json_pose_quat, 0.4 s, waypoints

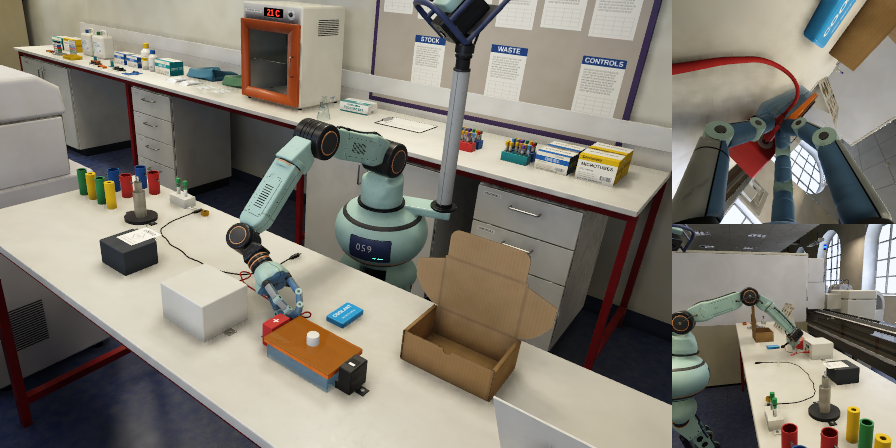R 679 -33 951, 48 78 -41, 14 39 91, 4, tips 0 -20 145, 5 1 146, -5 1 147. Base. Camera 1723 380 1697, -87 -27 -41, -32 95 5
{"arm": {"position": [0.679, -0.033, 0.951], "rotation": [0.169, 0.195, 0.817, 0.516], "gripper": 0.004, "thumb": [0.000, -0.020, 0.145], "index": [0.005, 0.001, 0.146], "middle": [-0.005, 0.001, 0.147]}, "base": [0.000, 0.000, 0.000]}

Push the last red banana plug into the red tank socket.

{"arm": {"position": [0.683, -0.034, 0.951], "rotation": [0.171, 0.195, 0.816, 0.516], "gripper": 0.012, "thumb": [0.000, -0.028, 0.144], "index": [0.003, 0.002, 0.144], "middle": [-0.001, 0.000, 0.143]}}
